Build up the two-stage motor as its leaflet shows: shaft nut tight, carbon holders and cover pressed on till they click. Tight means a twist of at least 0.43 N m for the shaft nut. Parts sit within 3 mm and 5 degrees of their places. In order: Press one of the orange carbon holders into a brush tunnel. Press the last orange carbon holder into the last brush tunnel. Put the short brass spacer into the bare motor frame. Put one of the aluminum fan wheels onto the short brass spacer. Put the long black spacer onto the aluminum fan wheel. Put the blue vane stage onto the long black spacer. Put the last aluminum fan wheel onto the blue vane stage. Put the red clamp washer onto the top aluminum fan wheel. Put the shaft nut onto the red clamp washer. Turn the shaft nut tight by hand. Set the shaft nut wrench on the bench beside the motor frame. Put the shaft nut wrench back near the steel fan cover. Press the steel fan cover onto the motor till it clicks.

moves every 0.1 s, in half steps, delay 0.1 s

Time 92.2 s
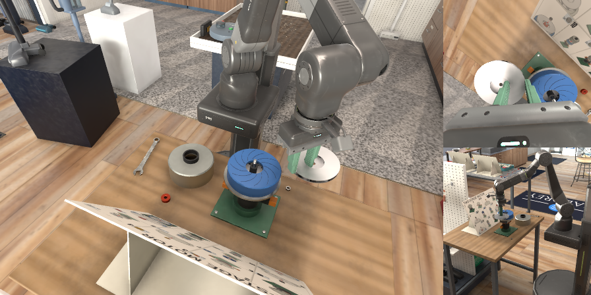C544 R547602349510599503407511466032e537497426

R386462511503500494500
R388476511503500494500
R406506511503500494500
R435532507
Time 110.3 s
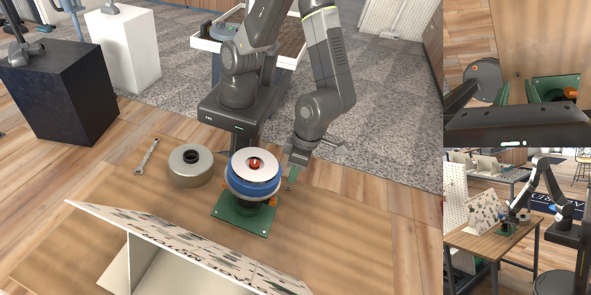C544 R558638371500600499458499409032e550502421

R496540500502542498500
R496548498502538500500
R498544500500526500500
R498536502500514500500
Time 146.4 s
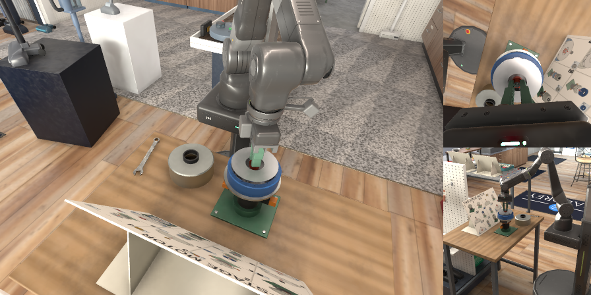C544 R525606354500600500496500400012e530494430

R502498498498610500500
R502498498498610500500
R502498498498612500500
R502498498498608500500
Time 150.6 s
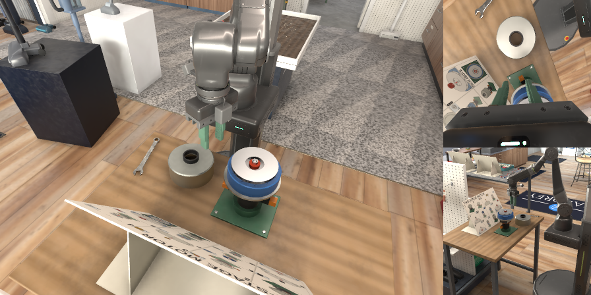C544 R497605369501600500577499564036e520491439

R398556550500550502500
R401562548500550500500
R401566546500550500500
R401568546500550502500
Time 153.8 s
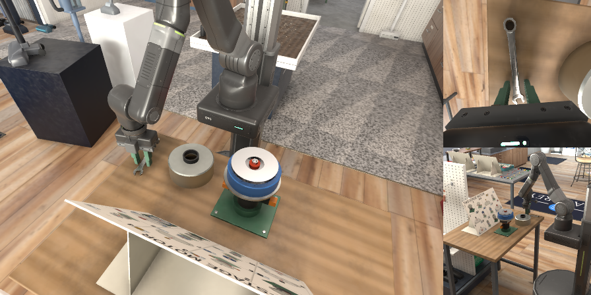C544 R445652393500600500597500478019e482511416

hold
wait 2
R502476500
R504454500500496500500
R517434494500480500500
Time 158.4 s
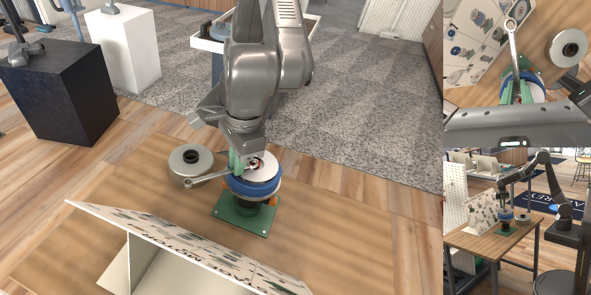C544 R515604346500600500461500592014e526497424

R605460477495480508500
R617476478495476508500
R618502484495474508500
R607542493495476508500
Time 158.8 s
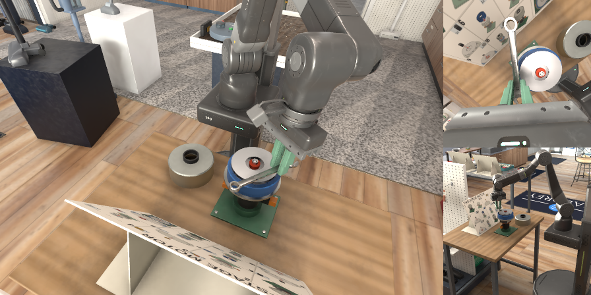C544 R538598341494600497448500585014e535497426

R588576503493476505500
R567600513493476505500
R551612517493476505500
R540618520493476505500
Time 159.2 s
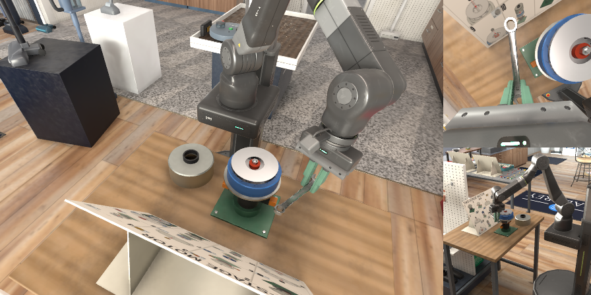C544 R557616342489599491433499575014e546501421

R532618519493476505500
R522606516494482503500
R513590511496488502500
R505568507
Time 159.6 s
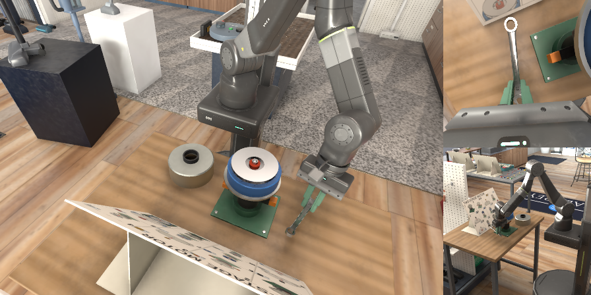C544 R563640345488598485423500564014e556510412

R500548502
R498528502
R498514502500500500516
R500504502
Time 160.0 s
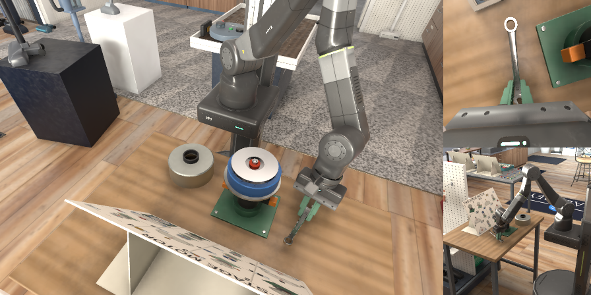C544 R563650346488598485422500562014e560516406

R500504502
hold
hold
hold
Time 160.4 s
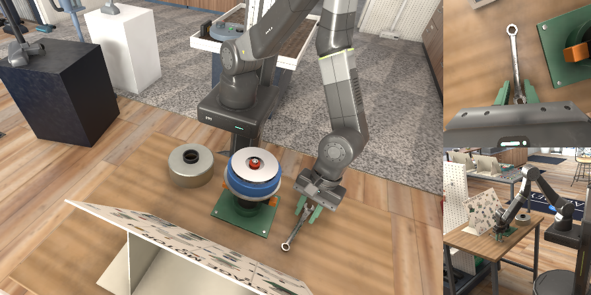C544 R564651346488598485422500562030e560517405

R502476504
R503456506500500498500
R501452508509500493500
R500460504520498486506
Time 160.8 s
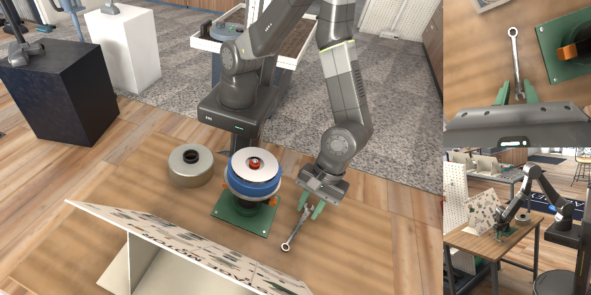C544 R564645346489598486422500562030e559514408

R498468498520498484500
R496476498515498487500
R496484500511500493500
R498490500504500496500
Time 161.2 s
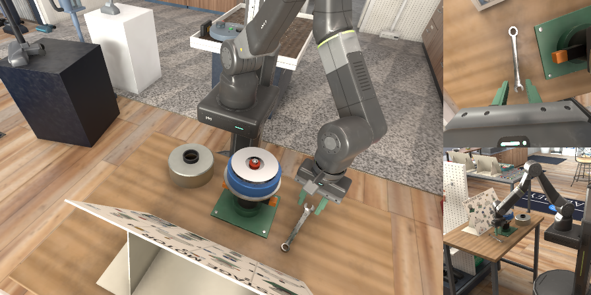C544 R564639346499600498421500561036e554511408

R498496500502500498500
hold
hold
hold
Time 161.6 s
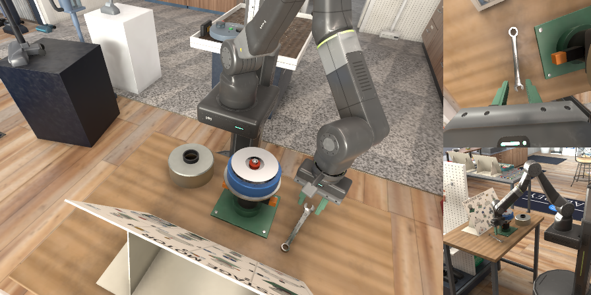C544 R564638346500600500421500561036e553512408

hold
R500532504
R500562504498502500500
R500562502
R500540502
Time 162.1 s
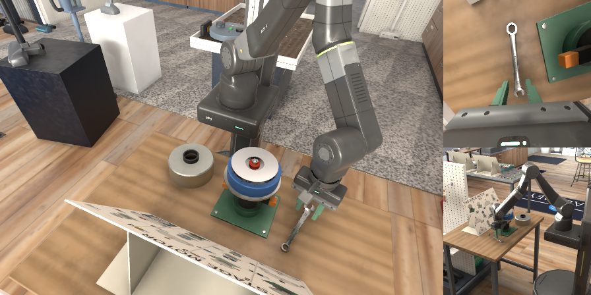C544 R564647346500600500422500562036e554515404

R500522502
R500512502
hold
hold
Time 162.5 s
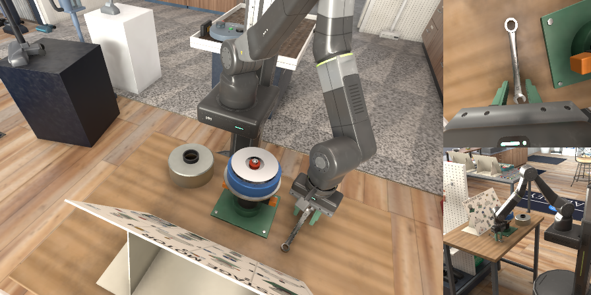C544 R564652346500600500422500562036e556519401

R498498502500500500464
hold
R500500502
hold
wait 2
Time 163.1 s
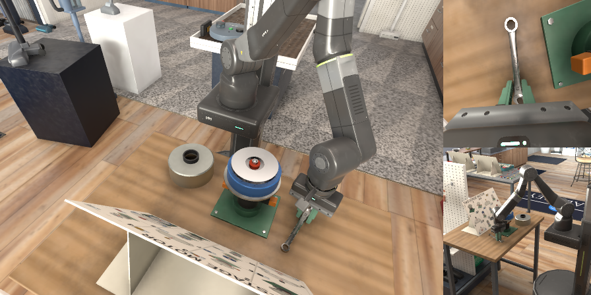C544 R564652346500600500422500562014e556519401

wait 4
R498478502
R498452502
R498426500500504500500
R496408500500510500500
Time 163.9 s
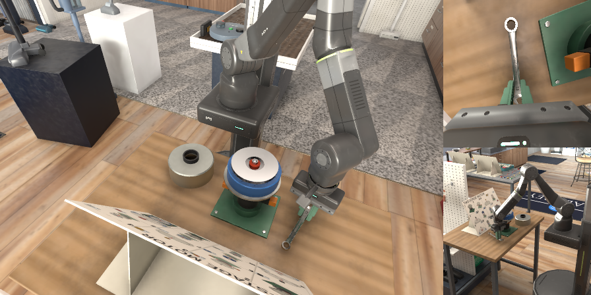C544 R564647346500600500422500562014e555516403

R490390495500516500500
R481380492500520500500
R463380488500522500500
R443388484500524500500
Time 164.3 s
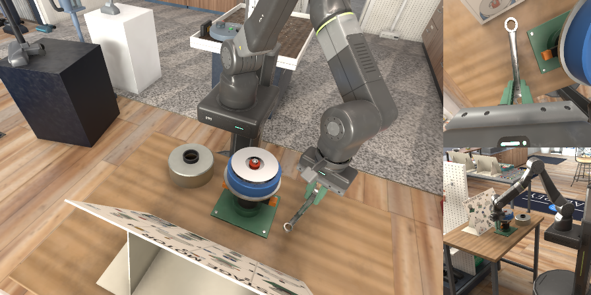C544 R562625344500600500429500570014e549506414

R423402484500524500500
R407416487500522500500
R394432497500522500500
R387448507500522502500
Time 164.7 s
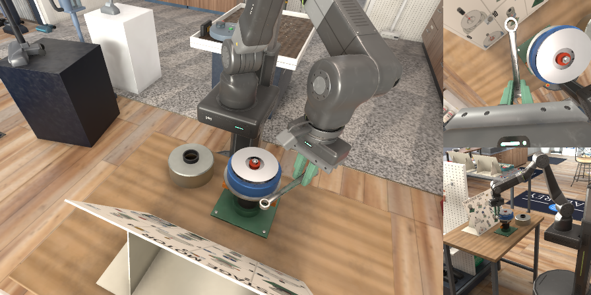C544 R549605341501600500440501580014e538499422

R381468522500522502500
R384490532502522500500
R404518530500520500500
R433542523500516502500
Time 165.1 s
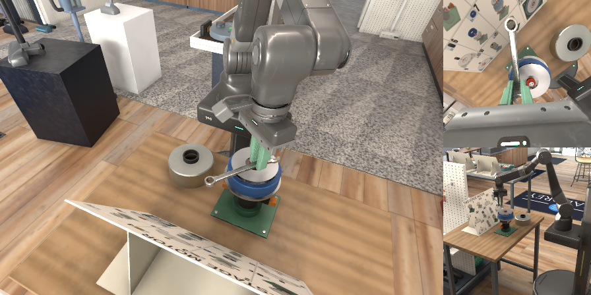C544 R521596344501600500457500590014e528496427

R466540515
R491528507
R500514502
R502506502
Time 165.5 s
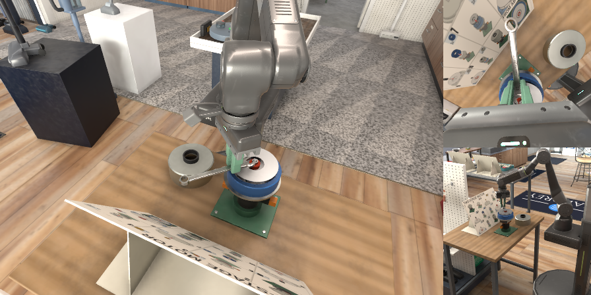C544 R512604347500600500463500593014e525496425

R500502502
hold
R500498502
hold
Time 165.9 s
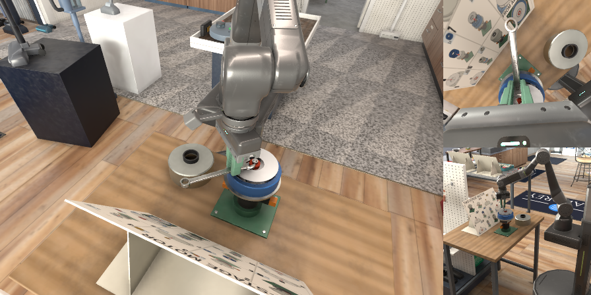C544 R512605347500600500463500593014e525497424

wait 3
R500500504500502500500
R501502506500504500500
R505504509
R507502509500502500500
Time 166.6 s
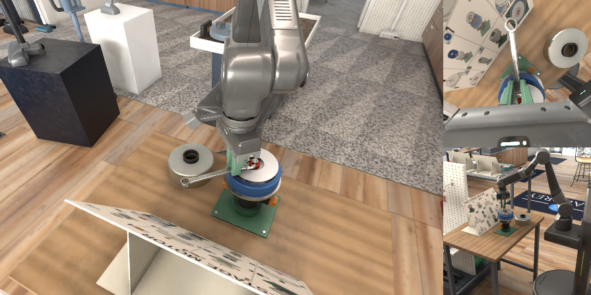C544 R513606348500600500465500594014e525497424

R507498509
R507498507
R509498507
R509498509
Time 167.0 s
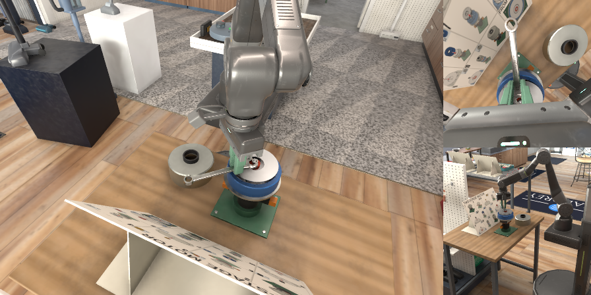C544 R514606349500600500465500594014e526496425

R509498507
R505498507
R504498504
hold
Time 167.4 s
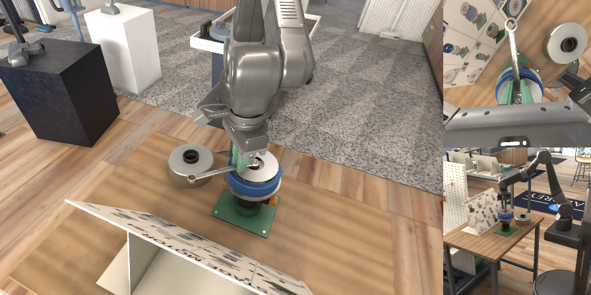C544 R516606350500600500465500594014e527496426

hold
R501498506500508500500
R499498508500516500500
R499498508500518500500
R499498510500520498500
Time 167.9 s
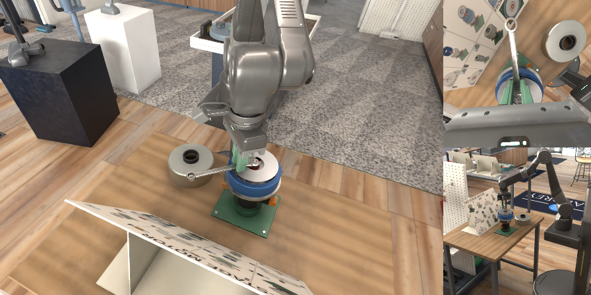C544 R515606351500600500470500595014e527496427

R499498512500522498500
R501498512500522500500
R501498510500518500500
R501498508500514498500
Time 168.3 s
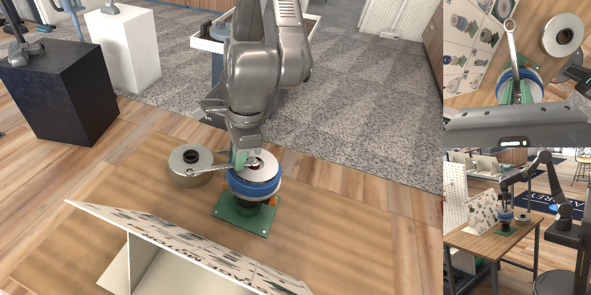C544 R515606352500600500482500598014e526495428

R501498508500512498500
R501498508500512498500
R501498508500512500500
R501498508500512500500
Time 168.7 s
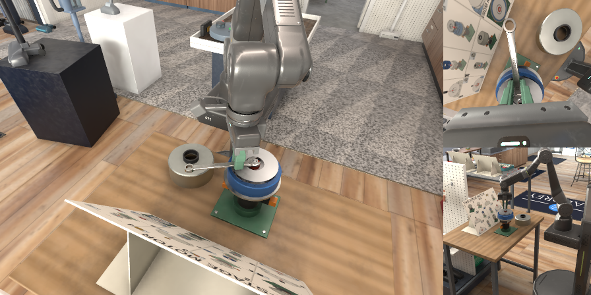C544 R515606352500600500488500599014e526495428

R501498508502510498500
R501498508502510498500
R501498508502512498500
R501498508502512498500
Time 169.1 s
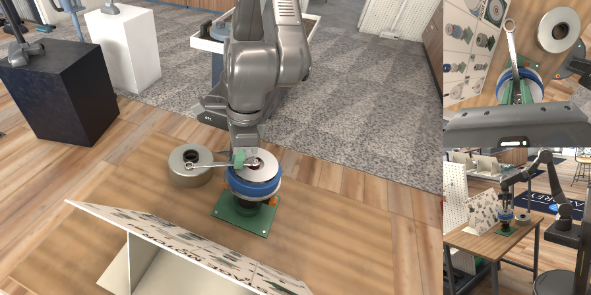C544 R515606353500600499491500600014e526495429

R500498502500498500500
hold
hold
hold
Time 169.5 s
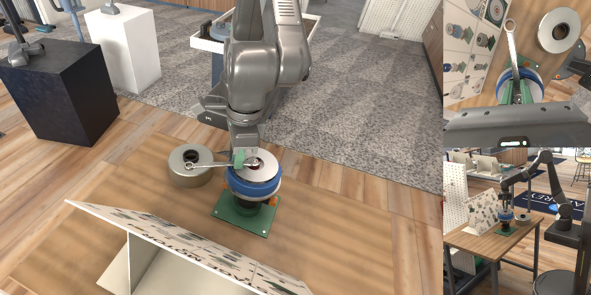C544 R515606353500600499491501600014e526495429

hold
R500498504500506500500
R499498506500508500500
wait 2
R502498504500502500500
R500498504500498500500
R496498502500496500500
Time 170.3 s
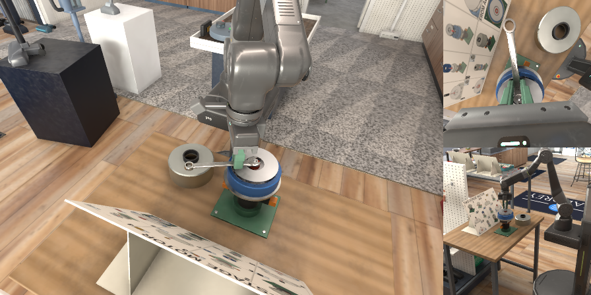C544 R515606353499600499491501600014e526495429

R488498499
R480496496
R479492494
R478482496
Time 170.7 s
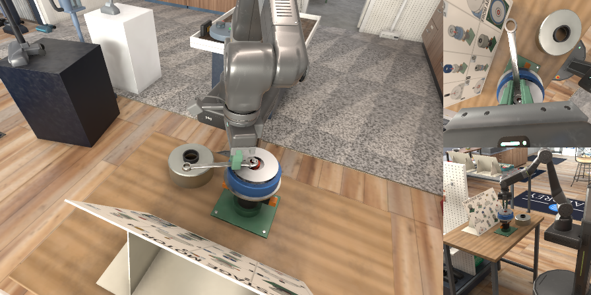C544 R514606352500600499489501599014e526495428

R478472500500504500500
R458470514500526500500
R430480533500548500500
R408506553500566500500
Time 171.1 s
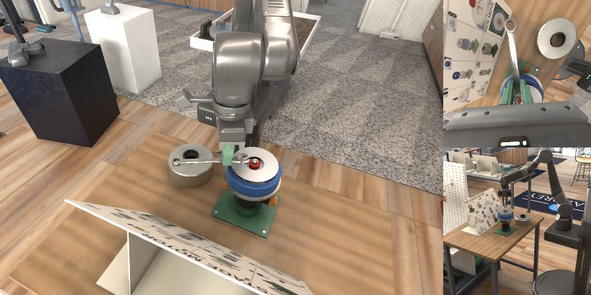C544 R507601352500600500497500600014e523494430

R399532568500574500500
R398550574502578500500
R400556574502578502500
R404562573500578502500
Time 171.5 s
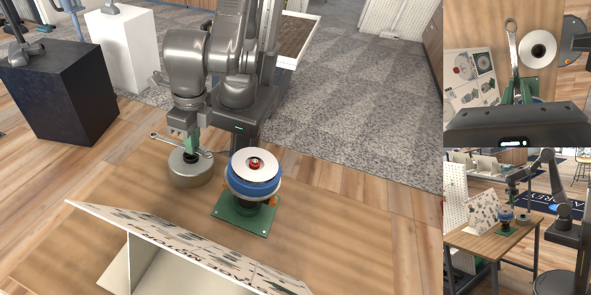C544 R486607365501600500548500587014e516493433

R406566571500580502500
R409570569500580502500
R409574567502578500500
R411580567500578500500
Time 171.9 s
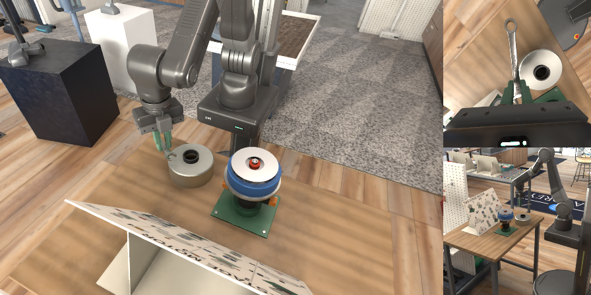C544 R465621380500600500589500545014e505496430

R417584562500576502500
R437582548502568502500
R459578532502556502500
R480566516500534502500
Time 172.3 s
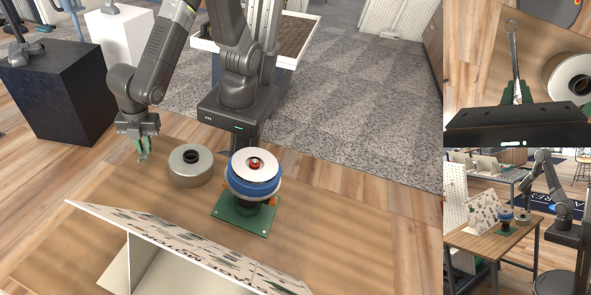C544 R448639392501600500600499491014e490503423

R495552508
R502532502
R502516500500498500516
R502506500
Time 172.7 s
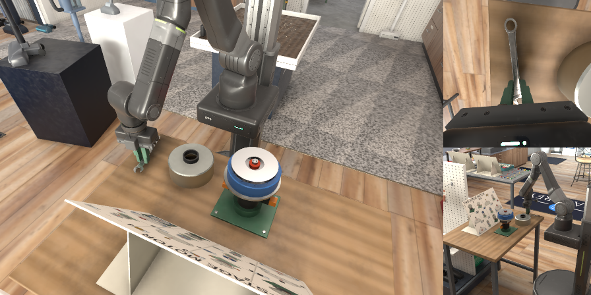C544 R445651394500600500597500476014e483510417

R502502500500500500500
hold
hold
hold
R500500502
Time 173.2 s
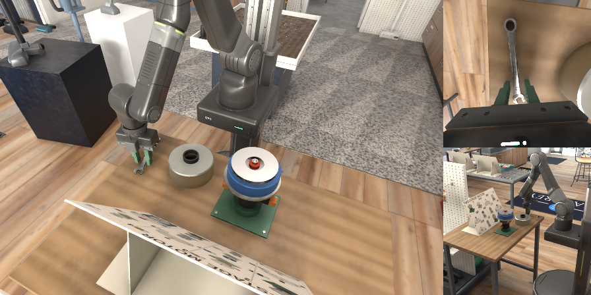C544 R445652394500600500597500476030e482511416

R500496502
R502478500
R504454500500498500500
R518432498500486500500
R537416494500472500538
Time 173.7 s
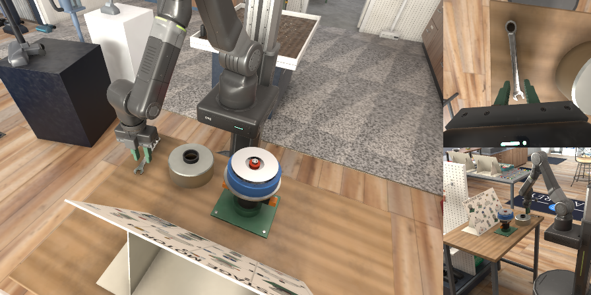C544 R445647394500600500597500477030e484508419

R567412489500462500500
R592416485500458500500
R612434481500456500500
R619456480500456498500
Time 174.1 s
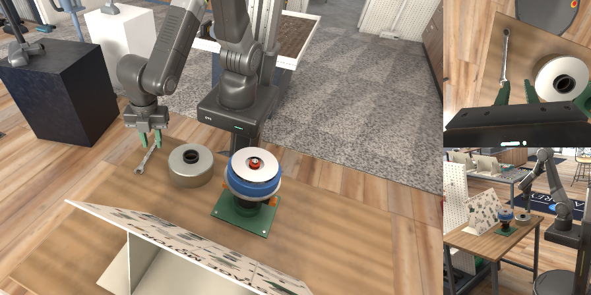C544 R459629392500600500600500503030e500497430

R604480482500462498500
R580496486500472498500
R551502491500482498500
R529502495500490500500
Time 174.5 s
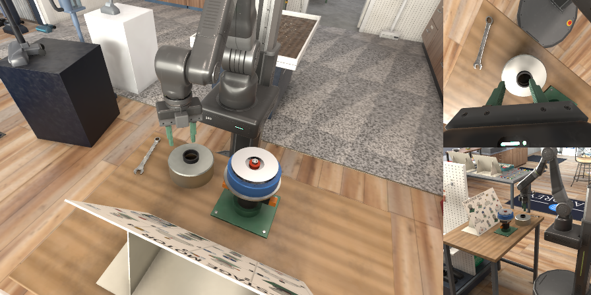C544 R480623388500600500595500530062e512492436

R512500497
R504500500
hold
hold
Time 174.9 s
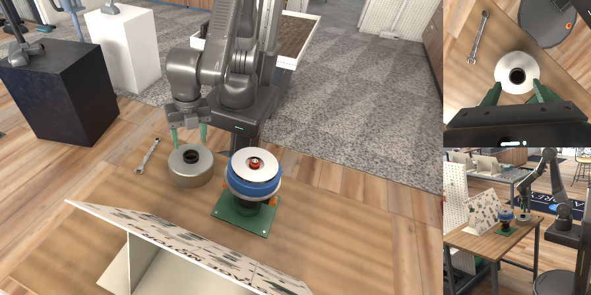C544 R484623387500600501594500534068e514492436

hold
R502532498
R504562496498500498500
R502562496
R500542500
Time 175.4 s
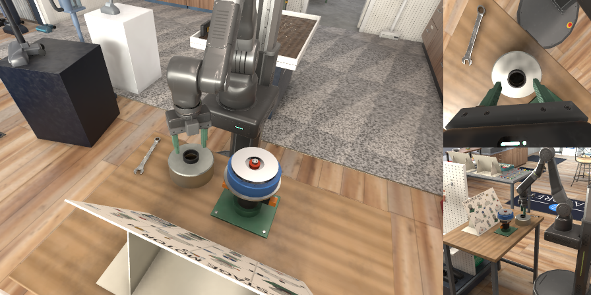C544 R485630387500600500594500534068e513495430

R502524502
R502512502
hold
R500500502
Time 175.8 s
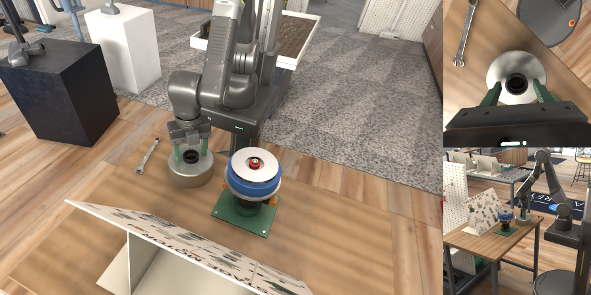C544 R485637386501600500594499534068e511498424

R500498502500500500460
R500500502500500500460
R500500500500500502460
hold
R502500502500500500460
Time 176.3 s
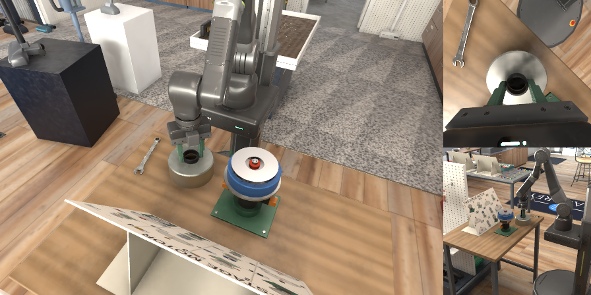C544 R485637386500600500594500534046e511498424

R500500502500500500490
R500500502500500500490
R500500502500500500490
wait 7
R502500500
hold
hold
hold
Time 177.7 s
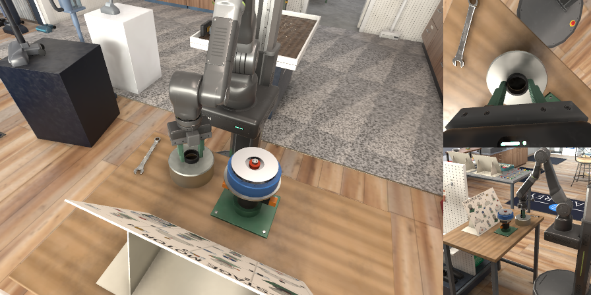C544 R485637386500600500594500534046e511498423

R500480502
R500456500
R506428497498494500500
R513410491500490500500
R522392484500486500500
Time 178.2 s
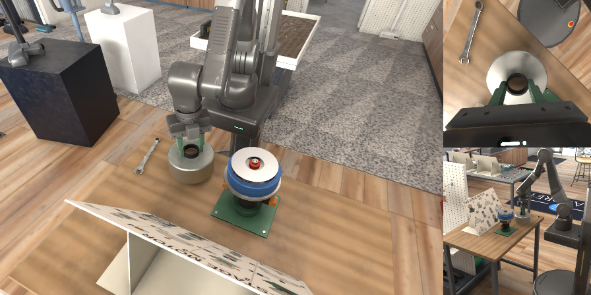C544 R485629386500600500593500536046e513494431

R528382477500484500500
R535380473500484500500
R537382472500484498500
R544386464500484498500
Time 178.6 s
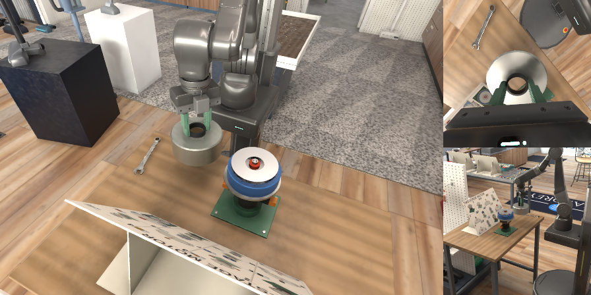C544 R491604381500600500589500546046e519488448

R553396455500484500500
R568416445500484500500
R583438434500484500500
R592468425500484500500
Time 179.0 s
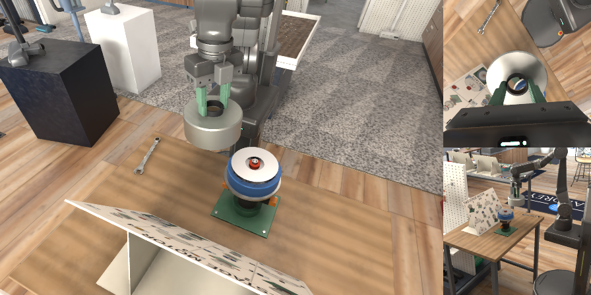C544 R503582372500600500583500556046e523487454

R594494425500486500500
R577522437500488498500
R555540455498488498500
R528540477
